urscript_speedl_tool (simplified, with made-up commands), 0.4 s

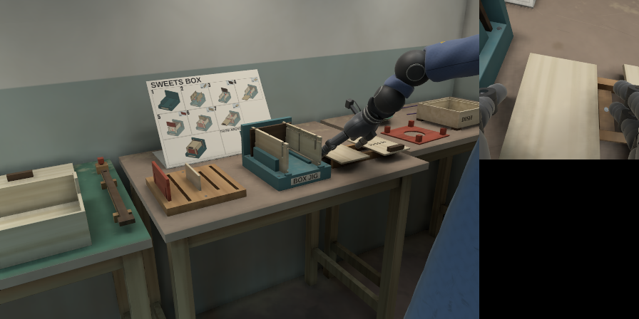R 305 414 1174, -30 71 64, 86 -9 50, 134, tips 0 -78 179, 15 78 180, -15 78 180. Base. Camera 467, -1 35 94, 100 4 0

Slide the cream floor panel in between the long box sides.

speedl(in_tool([-0.016, -0.001, 0.015, 0.00, 0.00, 0.00]), a=5)
rq_move(55)
set_thumb([0.000, 0.006, 0.001])
set_index([0.000, -0.002, 0.000])
set_middle([0.000, 0.000, 0.000])
set_base([0.000, 0.000, 0.000])
